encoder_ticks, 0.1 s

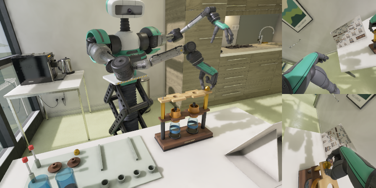R joints 74 4 -66 75 44 -74 33, 558 124 1018, -1 -1 -100, 87 50 -1, 10, tips 11 29 125, 20 64 125, 7 45 69, -10 41 62, -22 41 56. L joints 88 98 -56 103 93 -81 6, 411 489 1205, -1 0 -100, -100 1 1, 96, tips 15 12 123, 21 -106 124, 4 -106 125, -13 -107 122, -28 -104 102. Torso joints 307. Base. Camera 952 -597 1309, -74 55 -38, 62 79 -5
2890,2095,1295,2903,2554,1202,2429,10,11,29,125,20,64,125,7,45,69,-10,41,62,-22,41,56,3049,3159,1411,3220,3112,1128,2120,96,15,12,123,21,-106,124,4,-106,125,-13,-107,122,-28,-104,102,307,0,0,2048

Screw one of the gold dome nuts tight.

2890,2095,1295,2905,2553,1200,2431,0,21,48,118,19,45,118,7,45,68,-10,41,62,-21,41,55,3049,3160,1411,3221,3112,1128,2120,96,15,12,123,21,-106,124,4,-106,125,-13,-107,122,-28,-104,102,307,0,0,2048
